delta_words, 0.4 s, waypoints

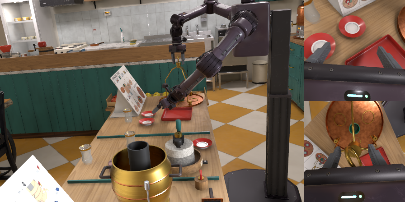R 147 371 1986, 0 100 0, 80 0 -60, 64. L 1 583 1664, -53 62 58, 74 -1 67, 110. Base. Camera 651, -3 30 95, 100 10 0

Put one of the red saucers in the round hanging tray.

R left 4 up 70 near 8 tipaway 1 ccw 3 tipright 1 L left 51 down 14 near 63 ccw 10
